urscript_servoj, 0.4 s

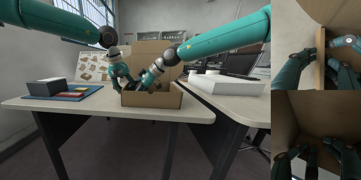R joints 107 44 -89 84 -78 28 38, 596 81 33, 20 68 -71, -91 -13 -39, 45, tips 0 -33 145, 12 27 144, -12 32 146. L joints 108 59 -84 99 -104 62 -21, 598 111 40, 31 -15 -94, -2 -99 15, 4, tips 0 17 142, 12 -4 146, -12 -4 146. Torso joints 369. Base. Head 7 18. Camera 185 11 185, 94 11 -31, 12 -99 0
servoj([1.8689, 0.7614, -1.5476, 1.4654, -1.3593, 0.4933, 0.6685]) # right
rq_move(164) # right
set_thumb([0.000, -0.033, 0.145]) # right
set_index([0.012, 0.027, 0.144]) # right
set_middle([-0.012, 0.032, 0.146]) # right
servoj([1.8808, 1.0310, -1.4602, 1.7263, -1.8132, 1.0799, -0.3688]) # left
rq_move(247) # left
set_thumb([0.000, 0.017, 0.142]) # left
set_index([0.012, -0.004, 0.146]) # left
set_middle([-0.012, -0.004, 0.146]) # left
set_torso([0.369])
set_base([0.000, 0.000, 0.0000])
set_head([0.1190, 0.3195])

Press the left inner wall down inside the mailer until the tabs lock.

servoj([1.8609, 0.7509, -1.5500, 1.4527, -1.3610, 0.4897, 0.6602]) # right
rq_move(149) # right
set_thumb([0.000, -0.033, 0.146]) # right
set_index([0.012, 0.040, 0.149]) # right
servoj([1.8720, 1.0279, -1.4655, 1.7171, -1.8107, 1.0758, -0.3763]) # left
rq_move(245) # left
set_thumb([0.000, 0.019, 0.142]) # left
set_index([0.012, -0.006, 0.146]) # left
set_middle([-0.012, -0.006, 0.146]) # left
set_base([0.000, 0.000, -0.0001])
set_head([0.1184, 0.3181])
